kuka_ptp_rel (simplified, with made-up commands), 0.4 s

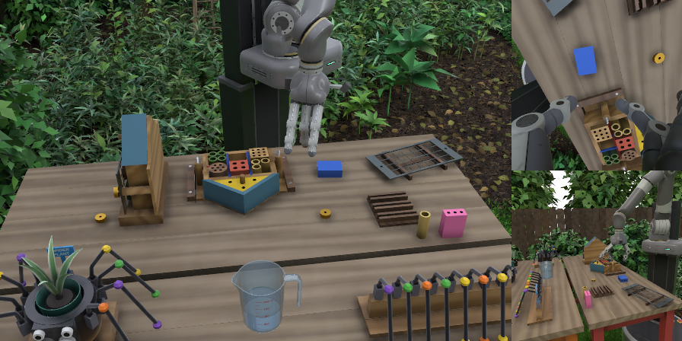R joints -36 23 -75 140 25 44 -23, 347 -189 143, 1 -3 -100, 57 -82 3, 64, tips 0 -45 176, 30 124 157, 0 42 178, -30 125 157. Torso joints 764. Base. Camera 1219 -1091 863, -64 53 -56, 65 76 -4

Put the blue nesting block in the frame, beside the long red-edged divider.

PTP_REL {A1 6.74, A2 7.00, A3 17.88, A4 -1.19, A5 14.10, A6 -5.24, A7 -7.36}
GRIP(64.3)
